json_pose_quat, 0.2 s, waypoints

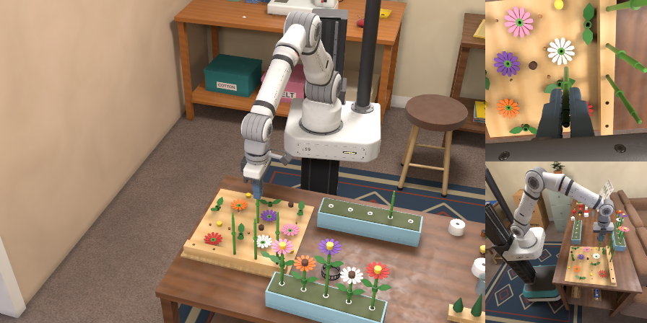R 637 -144 218, 0 0 -100, 99 -16 0, 7. Base. Camera 1943 80 1279, -80 -16 -58, -18 98 -3
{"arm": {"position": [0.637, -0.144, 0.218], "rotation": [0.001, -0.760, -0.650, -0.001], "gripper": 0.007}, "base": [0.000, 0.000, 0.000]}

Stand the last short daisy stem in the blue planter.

{"arm": {"position": [0.611, -0.094, 0.220], "rotation": [0.004, -0.760, -0.650, -0.001], "gripper": 0.004}}
